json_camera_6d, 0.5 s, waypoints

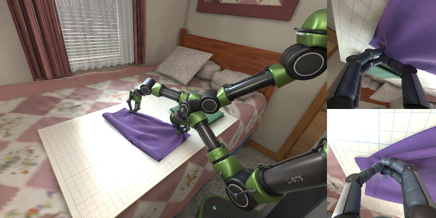R -208 6 1032, -33 77 55, 72 57 -38, 0, tips 0 -6 141, 12 7 144, -12 7 144. L 106 111 877, 25 53 81, -95 -4 32, 0, tips 0 5 141, 12 -7 144, -12 -6 143. Base. Camera 614, 9 -84 -53
{"right": {"position": [-0.208, 0.006, 1.032], "rotation": [0.608, -0.271, 0.747, 0.725, 0.574, -0.381], "gripper": 0.000, "thumb": [0.000, -0.006, 0.141], "index": [0.012, 0.007, 0.144], "middle": [-0.012, 0.007, 0.144]}, "left": {"position": [0.106, 0.111, 0.877], "rotation": [-0.205, 0.849, -0.487, -0.945, -0.043, 0.323], "gripper": 0.000, "thumb": [0.000, 0.005, 0.141], "index": [0.012, -0.007, 0.144], "middle": [-0.012, -0.006, 0.143]}, "base": [0.000, 0.000, 0.000]}

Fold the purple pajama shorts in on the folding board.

{"right": {"position": [-0.207, 0.008, 1.033], "rotation": [0.600, -0.256, 0.758, 0.738, 0.542, -0.402], "gripper": 0.000, "thumb": [0.000, 0.017, 0.127], "index": [0.012, -0.012, 0.134], "middle": [-0.012, -0.011, 0.134]}, "left": {"position": [0.107, 0.120, 0.891], "rotation": [-0.214, 0.838, -0.502, -0.948, -0.055, 0.313], "gripper": 0.000, "thumb": [0.000, -0.017, 0.127], "index": [0.012, 0.013, 0.134], "middle": [-0.012, 0.013, 0.133]}, "base": [0.000, 0.000, 0.000]}
